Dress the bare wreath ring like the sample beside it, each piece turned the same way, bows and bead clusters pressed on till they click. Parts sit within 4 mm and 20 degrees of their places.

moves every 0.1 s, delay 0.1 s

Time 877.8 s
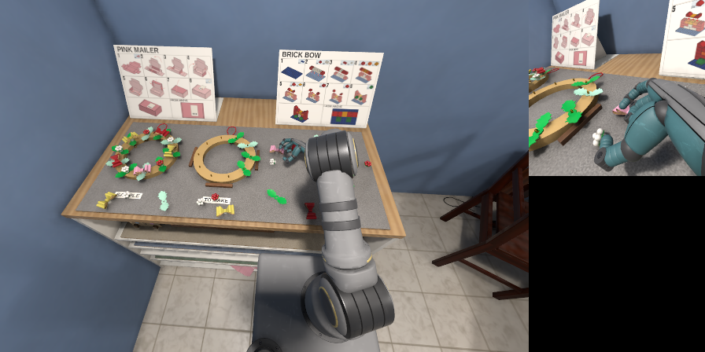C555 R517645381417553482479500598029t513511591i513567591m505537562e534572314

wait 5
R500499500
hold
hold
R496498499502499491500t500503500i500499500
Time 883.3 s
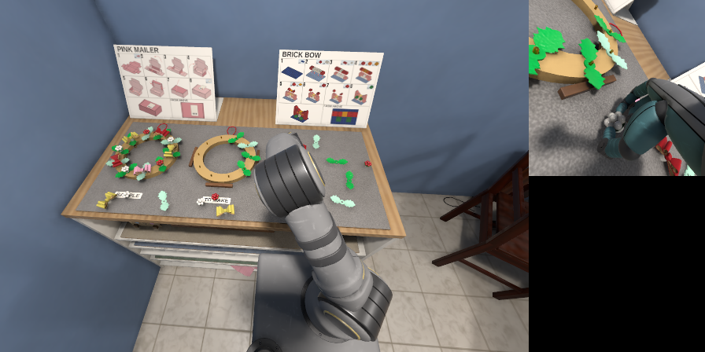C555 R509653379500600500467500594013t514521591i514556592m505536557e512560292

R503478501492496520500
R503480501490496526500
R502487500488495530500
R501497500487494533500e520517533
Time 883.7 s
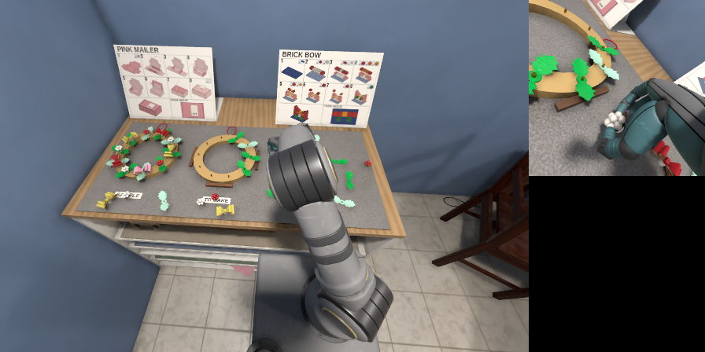C555 R509647379486599494464500593013t514521591i514556592m505536557e517558294

R502510501486494533500
R503519501486494532500
R503522501487495528500t499502499
R503518501490496522500i501496499m500501499
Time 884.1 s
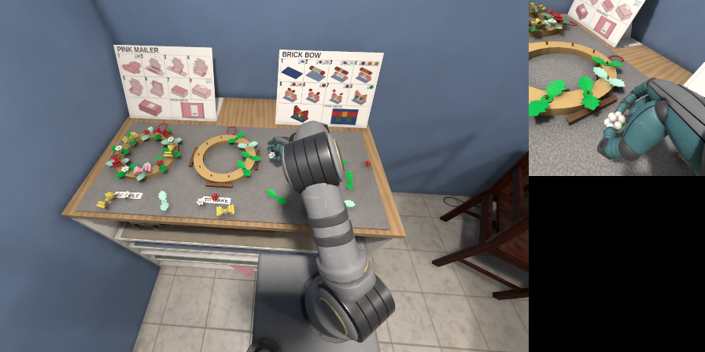C555 R508647378451584477458501591013t514521591i514556592m505536557e523565305

R502511500
R501505500497499507500t500501499i501497499
Ri500497499
R501500500500500501500m500499501
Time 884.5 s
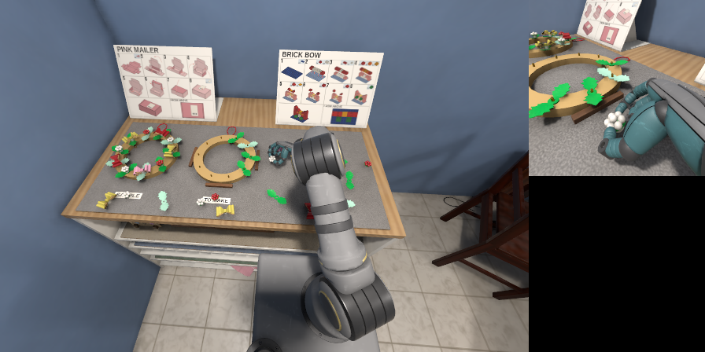C555 R508651378438571468454500589013t514521591i515556592m505537556e528573313

hold
hold
R501505500
R500511500
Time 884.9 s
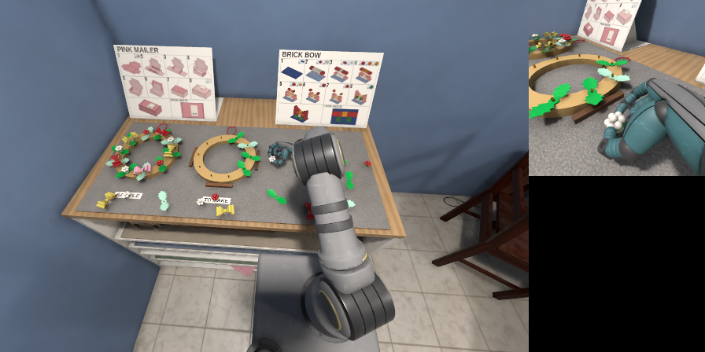C555 R508651378437571468454500589013t514521591i514556592m505536557e528573313

R500514500
R500512500i501498499
R501507500i500499500
Rt500499500i500501500
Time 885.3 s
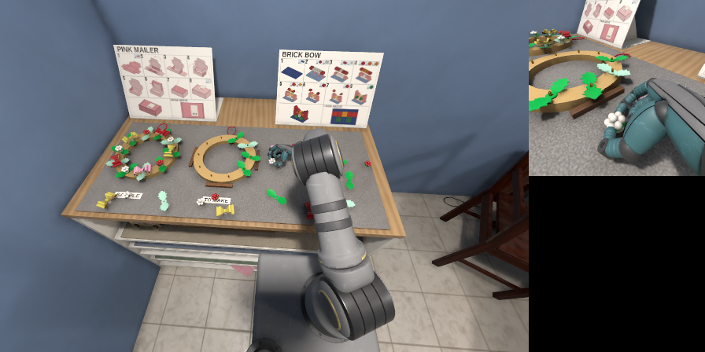C555 R508655378437571468454500589013t514521591i514556592m505536557e528575314

Rt500498500
Rt500497500i500502500
Rt500497500i500502500
Rt499494500i499507500m500500501
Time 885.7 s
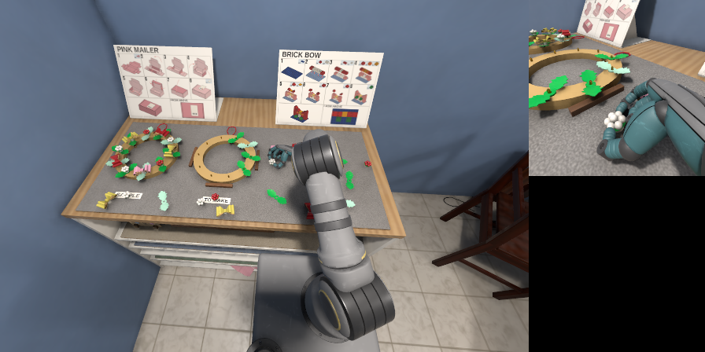C555 R508656378437571468454500589015t514519591i514557592m505536557e528576315

Rt498492500i498510499m500500503
Rt499494500i499508499m500500504
Rm500500504
hold
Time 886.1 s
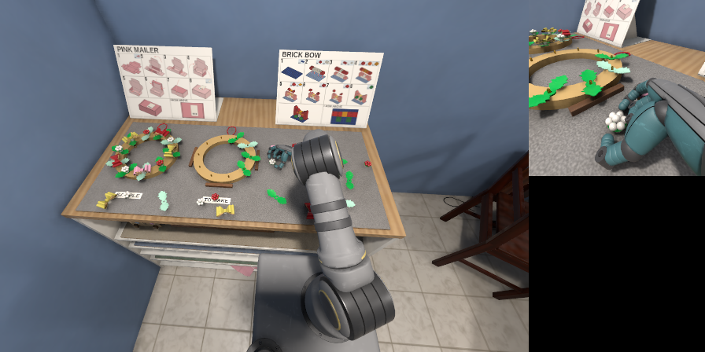C555 R508656378437571468454500589027t513512591i513566591m505536560e528576315

hold
hold
hold
R501499500
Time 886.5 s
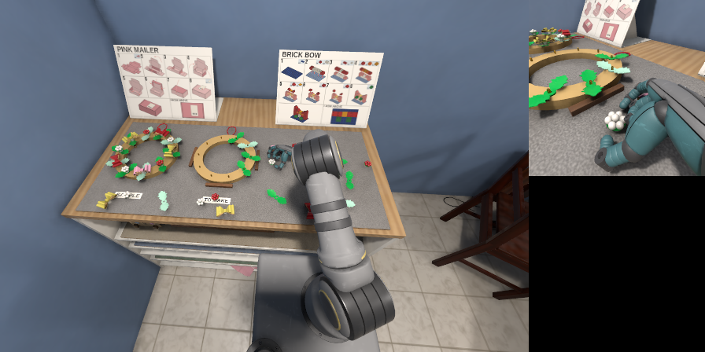C555 R508656378437571468454500589029t513511591i513568591m505536562e528576315

R503497501
R506494503
R510489505
R514483507
R519474509
